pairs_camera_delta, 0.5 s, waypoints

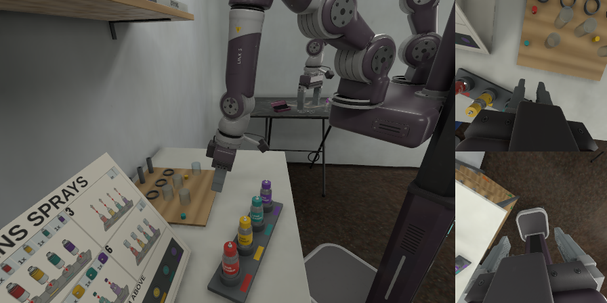R 344 -201 987, 3 90 44, 80 -29 53, 94. L -25 85 623, -21 86 46, 13 -44 89, 27. Base. Camera 1284, -3 -90 -44

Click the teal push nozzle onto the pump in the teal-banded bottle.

R: position x=+0 y=+0 z=+0 | L: position x=-103 y=+38 z=+2 rotation rx=+1.3 ry=-5.0 rz=+9.5 | base forward=+0 left=+0 turn_left=+0.0
